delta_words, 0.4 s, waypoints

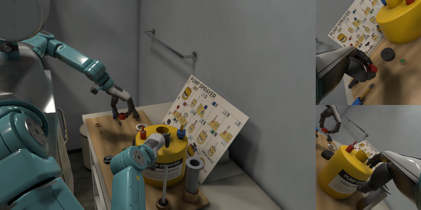R 28 529 656, 26 85 46, 41 -52 75, 70, tips 15 4 124, 24 89 125, 7 89 126. L -131 562 967, -1 100 -1, -99 -1 -14, 23, tips 15 -29 124, 24 -66 125, 7 -67 125. Base. Camera 696, 2 47 88, 100 -5 0

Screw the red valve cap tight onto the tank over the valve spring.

R right 0 tipaway 0 close 1t500500500i500500500m500500500 L right 54 up 43 near 69 tipaway 1 ccw 27 close 15t503482495i499509498m500509497 B500500500
